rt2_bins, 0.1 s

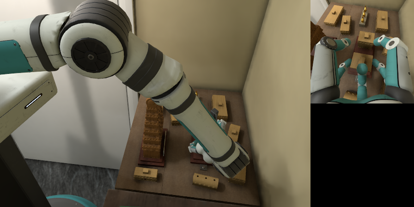R 546 413 83, -34 69 -64, 78 -18 -60, 59, tips 0 -57 146, 54 -18 147, 20 28 148, 12 -17 93, -34 -12 148. Base. Camera 623 -163 753, -31 67 -67, 91 42 0

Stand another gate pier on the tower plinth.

0 128 128 127 128 128 128 184 128 128 128 128 128 128 128 128 128 128 128 128 128 128 128 128 128 128
